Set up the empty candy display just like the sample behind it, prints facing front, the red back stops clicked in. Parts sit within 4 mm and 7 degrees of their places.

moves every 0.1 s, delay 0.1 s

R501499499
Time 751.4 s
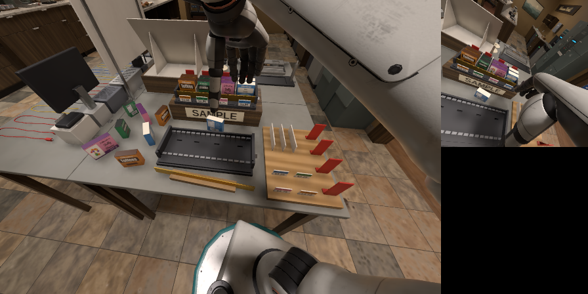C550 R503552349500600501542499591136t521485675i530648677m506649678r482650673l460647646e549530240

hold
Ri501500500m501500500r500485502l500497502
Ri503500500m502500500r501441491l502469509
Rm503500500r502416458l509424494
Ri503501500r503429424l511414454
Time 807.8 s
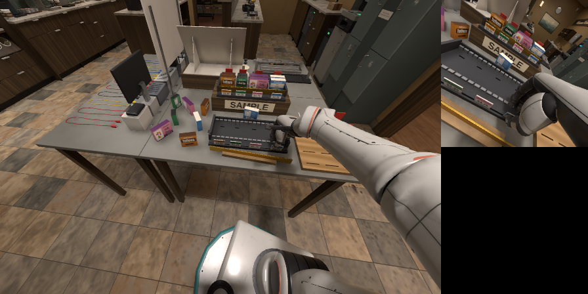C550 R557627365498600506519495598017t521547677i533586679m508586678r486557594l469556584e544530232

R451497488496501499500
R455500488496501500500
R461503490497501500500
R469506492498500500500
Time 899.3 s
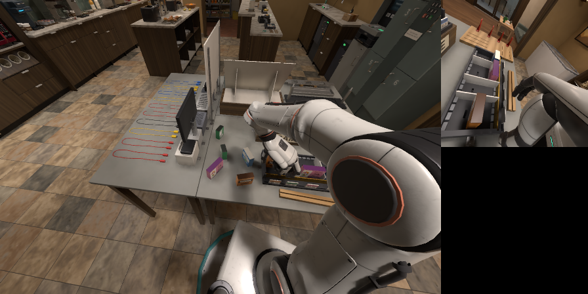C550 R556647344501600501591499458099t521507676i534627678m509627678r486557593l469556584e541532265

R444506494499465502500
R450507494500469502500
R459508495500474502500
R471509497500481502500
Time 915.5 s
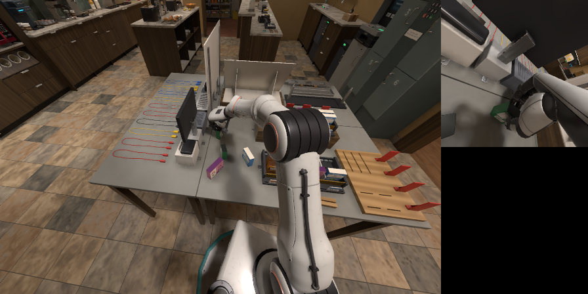C550 R497663425515596526414500552025t521543677i533589678m509590678r486557594l470555584e534554305

Rt502523493i499492497m499489496
Rt502520494r500500496l501501496
Ri499491498r500500496l501501496
Rr500500496
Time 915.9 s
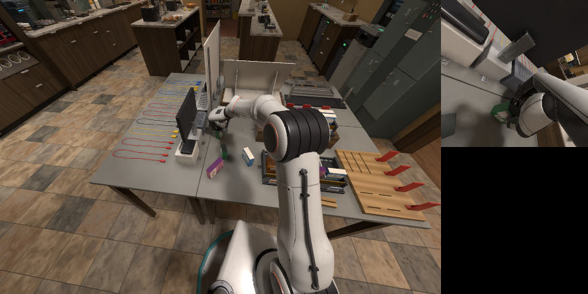C550 R497663425515596526414500552022t522545676i533589678m509589678r486557588l470556579e534554305

Rr500501496l500501497
Ri499491497r500501496l500501497
hold
R501494499r500501496l500501497
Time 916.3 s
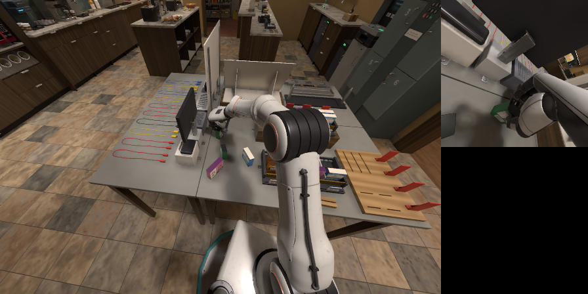C550 R497663425515596526414500552022t522545676i533589678m509589678r486557584l470558575e535554305

R501485499
R504476496501505500500
R509470491500513500500r499502498l500501499
R513471488500518500500
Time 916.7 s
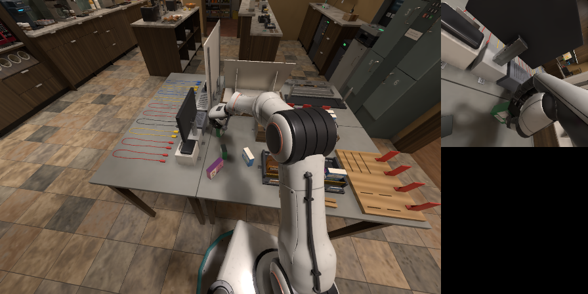C550 R499654423517595524419499559022t522545676i534589678m509589678r486558581l469559573e535549299

R514480489500519500500
R513489489500518499500t501519495r500502499
R512493489499518499500
R512492489500518499500
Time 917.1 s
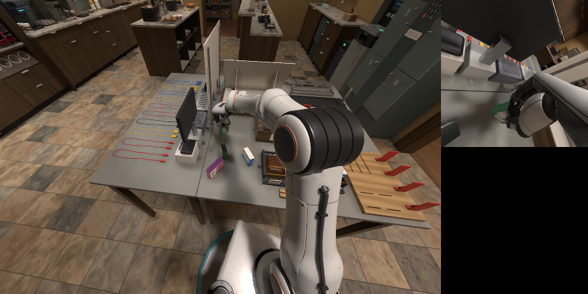C550 R505648419522596518439499579022t522545676i533589678m509589678r486561579l469559573e535544292

R513493490500517499500
R513495490500517499500
R513496490500517498500
R513496489500518498500
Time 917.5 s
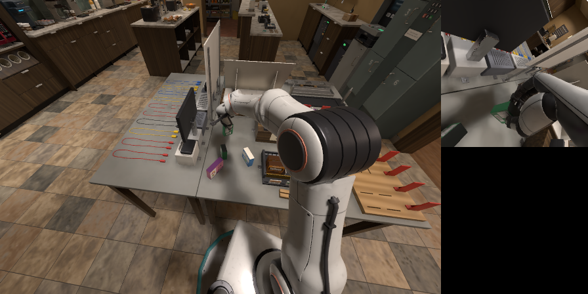C550 R510647414526596512461499592022t522545676i534589678m509589678r486561579l469559573e535541287

R516494488500521499500
R520494485499526499500
R524494483499530499500
R526493482500534498500
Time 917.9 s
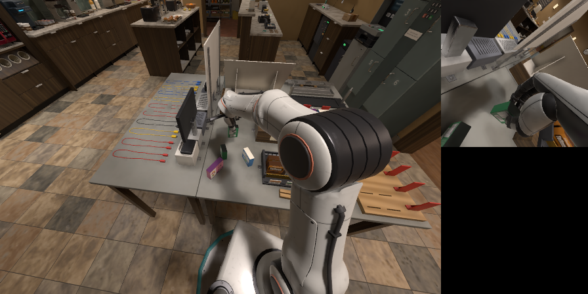C550 R519645408527596501498499600022t522545676i534589678m509589678r486561579l469559573e534539284

R528492480500537498500
R529492479499538498500
R530493479498538498500
R531493479498538498500
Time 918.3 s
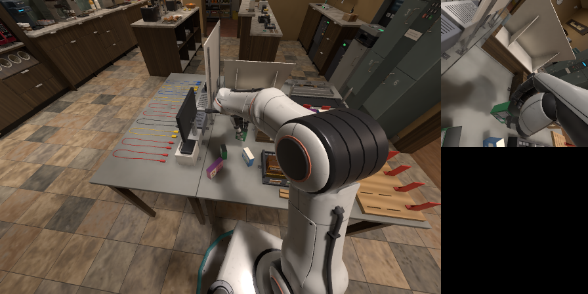C550 R531642399523596487551499586022t522545676i534589678m509589678r486561579l469559573e532540285

R531493479498538498500
R531493478498538498500
R531493478498537499500
R531494478498537499500
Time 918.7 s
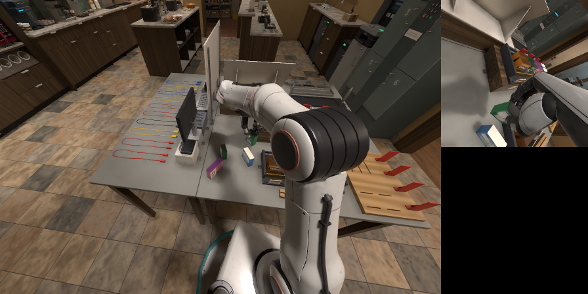C550 R544639389512596476590500545022t522545676i534589678m509589678r486561579l469559573e533543290

R532494478498538499500
R531494477497538499500
R532493476497538500500
R531493477498537500500
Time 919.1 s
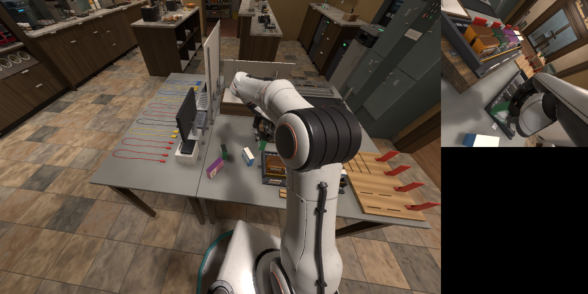C550 R556636380496596473599501489022t522545676i534589678m509589678r486561579l469559573e538547297

R532494476498538500500
R531494475498538500500
R531494475498538500500
R531494475498538501500
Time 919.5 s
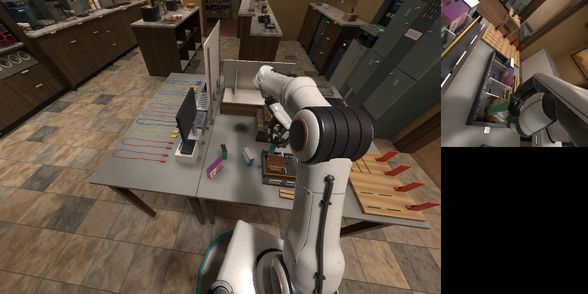C550 R569633370482596479578501437022t522545676i534589678m509589678r486561579l469559573e547548299

R531494475498537501500
R531494474498537501500
R530495474498537501500
R530500474498537501500
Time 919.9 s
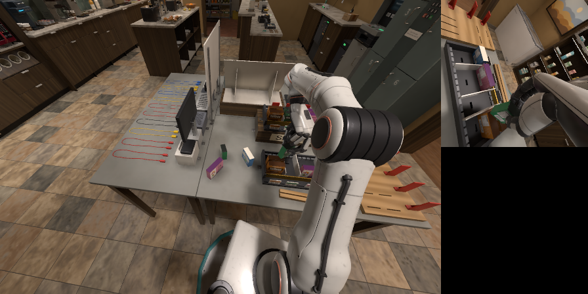C550 R581631360472596492532502405022t522545677i534589678m509589678r486561579l469559573e558548297

R527508476499535501500
R521519480499529501500
R516525485499521500500
R508524492499511500500
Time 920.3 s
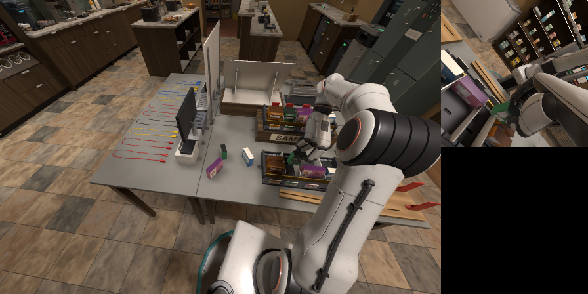C550 R591638353471596504489501401022t522545677i534589678m509589678r486561579l469559573e567548294

R503518496500504500500
R500509498
hold
hold
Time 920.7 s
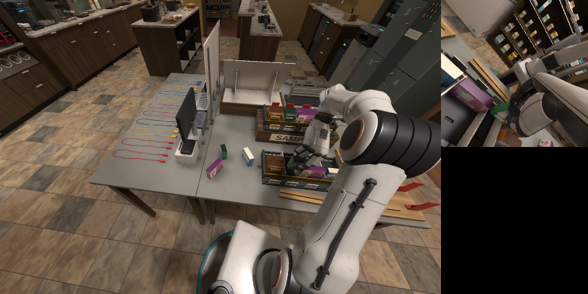C550 R591644352471595505485500401022t522545677i534589678m509589678r486561579l469559573e568548294

hold
R500504500
R500511500499499499500
R500518499
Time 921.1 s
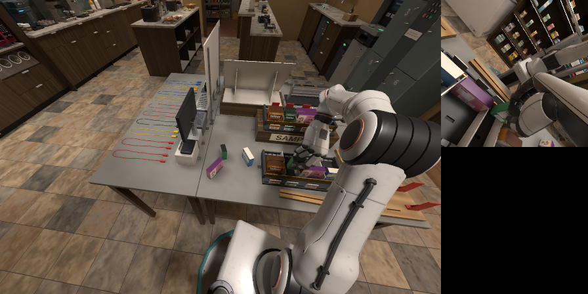C550 R591646353471596504486500401022t522545677i534589678m509589678r486561579l469559573e569549296

R500523499
R500523499
R500520499
R500514499
